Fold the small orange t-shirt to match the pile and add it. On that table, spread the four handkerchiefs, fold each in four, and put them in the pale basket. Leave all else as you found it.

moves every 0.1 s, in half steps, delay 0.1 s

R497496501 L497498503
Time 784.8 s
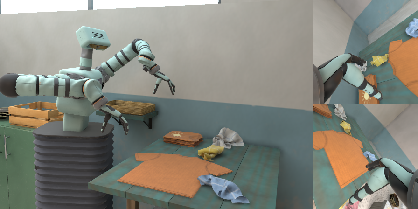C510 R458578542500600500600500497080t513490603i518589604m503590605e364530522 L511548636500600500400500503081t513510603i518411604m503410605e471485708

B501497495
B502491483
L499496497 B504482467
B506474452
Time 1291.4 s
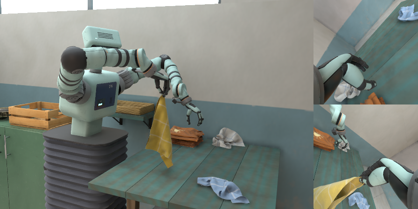C510 R507541566517598506591482538000t515536604i518542606m504534603e424505502 L554590643500600500409500541040t513487604i518435605m503434605e511508713

R454494474
R454496474
R453498473500498500500
R451500472
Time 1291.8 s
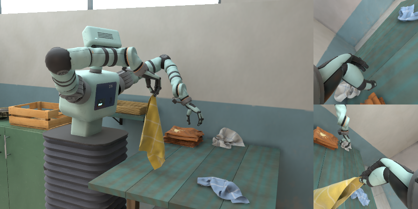C510 R497541560516598506590482540000t515536604i518542606m504534603e411507499 L554590643500600500409500541040t513487604i518435605m503434605e511508713

R451502472501498503500
R451504472501498503500
R452504475500498500500
R457506479500498500500
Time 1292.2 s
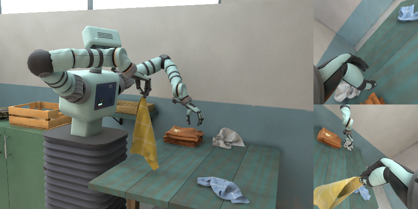C510 R486542554516598507589482541000t515536604i518542606m504534603e396509498 L554590643500600500409500541040t513487604i518435605m503434605e511508713

R466506482499496502500
R475508488
R489512496
R501514503499500504500
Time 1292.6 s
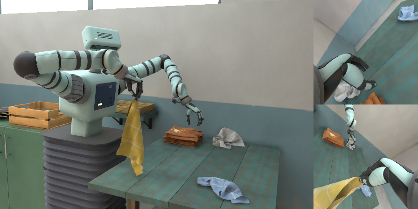C510 R479544550516598507589482543000t514536604i518542606m504534603e389511499 L554590643500600500409500541040t513487604i518435605m503434605e511508713

R510518508497500507500
R518524515497500507500
R522530519498500506500
R526530521496500505500e555494496
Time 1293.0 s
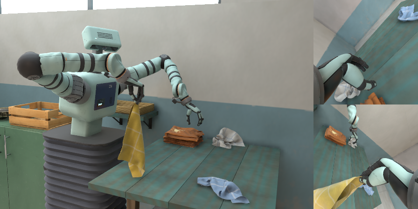C510 R482550552511599506589487543000t515536604i518542606m504534603e398511498 L554590643500600500409500541040t513487604i518435605m503434605e511508713

R526530521496500505500
R524530522496500505500
R524530520498500506500
R524530520498500506500
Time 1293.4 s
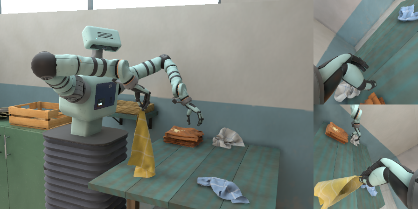C510 R488557557507600503590493544000t515537604i518542606m504534603e410511497 L554590643500600500409500541040t513487604i518435605m503434605e511508713

R524530520496500505500
R524530520497500503500
R526530521499500504500
R525532523498500506500
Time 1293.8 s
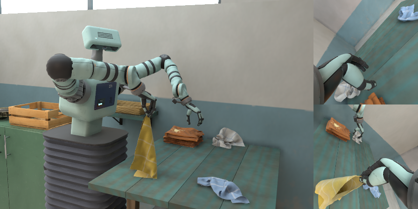C510 R495565561502600501590497544000t515537604i518543606m504534603e422513499 L554590643500600500409500541040t513487604i518435605m503434605e511508713

R525532523496500505500
R528532522496500505500
R528532522499500504500
R526532521499500504500
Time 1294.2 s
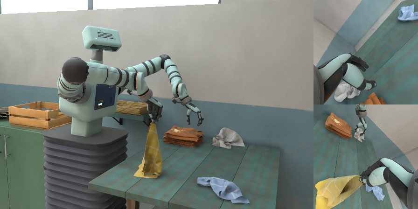C510 R501573566498600499590503544000t515537604i518543606m504534603e434516502 L554590643500600500409500541040t513487604i518435605m503434605e511508713

R526532521496500505500i496472483
R528530522496500505500
R526530521
R526532521499500502500
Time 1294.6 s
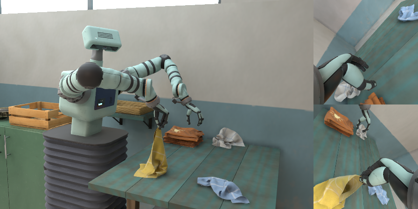C510 R508581570493600497590507544000t515537604i518543606m504534603e445520506 L554590643500600500409500541040t513487604i518435605m503434605e511508713

R526532521497500503500
R526530521497500503500
R527530524499500502500
R527532524499500502500
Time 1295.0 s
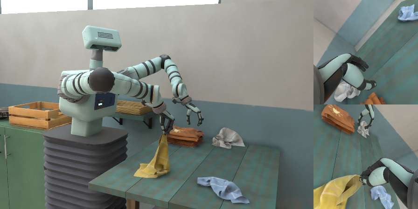C510 R514588575490599495589511544000t515537604i518543606m504534603e454524511 L554590643500600500409500541040t513487604i518435605m503434605e511508713

R526532521499502504500
R526530521497502503500
R526530521497500501500e531518529
R526530521499500502500
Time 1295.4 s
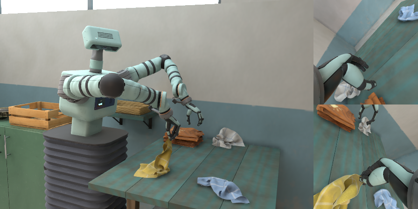C510 R521596580487599494589514543000t515538604i518543606m504534603e462529518 L554590643500600500409500541040t513487604i518435605m503434605e511508713

R524528520499500504500
R524528520
R525528518497500501500
R523526518497500503500
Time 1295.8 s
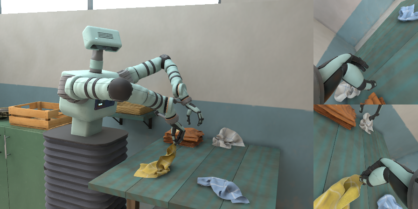C510 R527603585485599493589517543000t515538603i518543606m504534603e468534525 L554590643500600500409500541040t513487604i518435605m503434605e511508713

R523524518
R523524518499500502500
R523524518499500502500
R521524517497500501500
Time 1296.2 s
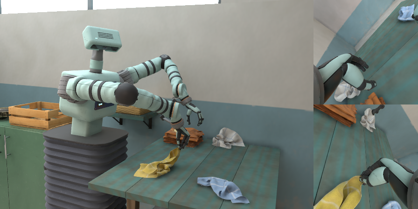C510 R533610589482598491588520543000t515538603i518543606m504534603e472539533 L554590643500600500409500541040t513487604i518435605m503434605e511508713

R521524517497500501500
R521522517499500502500
R521520517499500502500
R520520514
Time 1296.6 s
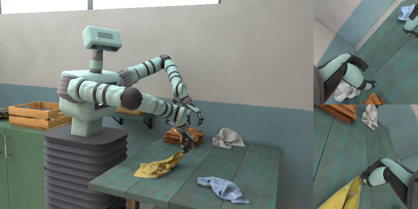C510 R538616593479597490588523543000t515538603i518543606m504534603e476544541 L554590643500600500409500541040t513487604i518435605m503434605e511508713

R515516510497500501500
R510510508
hold
hold
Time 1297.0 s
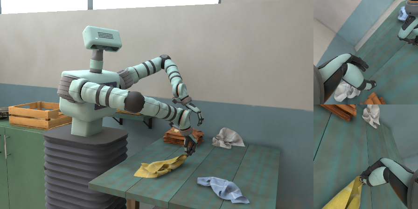C510 R542619596478597489587525542000t515538603i518543606m504534603e477547546 L554591643500600500409500541040t513487604i518435605m503434605e511508713

hold
hold
hold
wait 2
R500500500
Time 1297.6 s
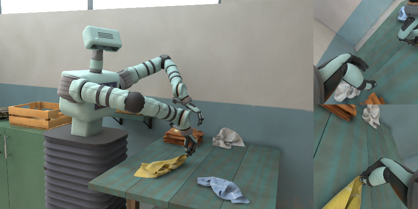C510 R542619595478597489587524542000t515538603i518543606m504534603e477547545 L554591643500600500409500541040t513487604i518435605m503434605e511508713

R502504501499498502500
R503508503
R504512506499498502500
R506512507499498502500
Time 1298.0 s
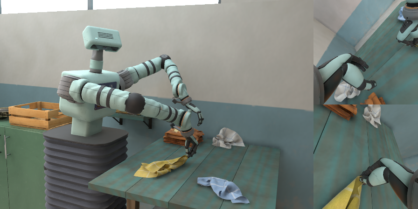C510 R543622596477597488586526543000t515538603i518543606m504534603e477550549 L554590643500600500409500541040t513487604i518435605m503434605e511508713

R508512507497496501500
R504508506
R501504503499498502500
R500502500
